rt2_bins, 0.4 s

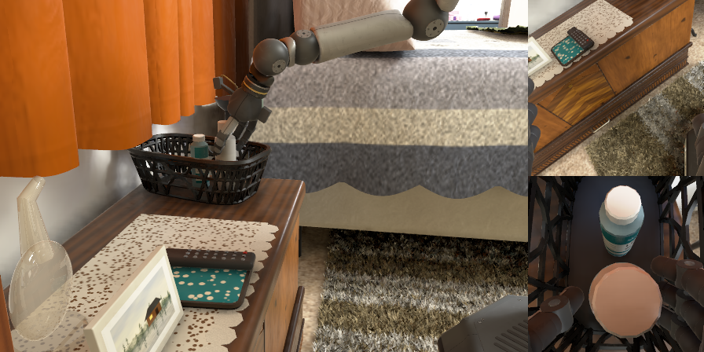R 464 -645 124, 24 -44 -86, -83 -56 5, 59, tips 0 -37 145, 23 37 146, 0 40 147, -23 36 146. L 364 61 254, 34 -77 -54, -92 -17 -35, 126, tips 0 76 145, 23 -74 147, 0 -74 147, -23 -74 147. Camera 1036 353 414, -54 -79 -31, -83 56 0

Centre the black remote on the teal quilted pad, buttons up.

0 128 129 144 128 128 128 132 128 128 128 128 128 128 128 127 128 128 128 128 128 128 128 128 128 128 0 128 128 128 128 128 128 128 128 128 128 128 128
